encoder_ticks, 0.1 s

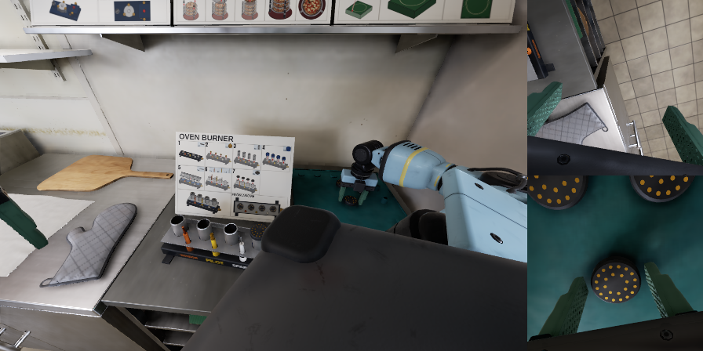R joints 125 122 -114 93 80 -81 -136, 154 -709 28, 0 0 -100, -94 -34 0, 63. L joints 142 16 -99 90 -57 91 -108, 431 31 339, 0 0 -100, 0 100 0, 110. Torso joints 472. Base. Head -55 36. Camera 119 -72 538, 46 -66 -59, -82 -57 0
3468,3439,755,3111,2962,1122,497,63,3667,2229,917,3074,1400,3083,817,110,472,0,0,2048,1422,2458

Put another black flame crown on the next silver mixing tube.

3467,3439,755,3112,2962,1123,497,23,3668,2229,917,3074,1401,3083,817,110,472,0,0,2048,1423,2458
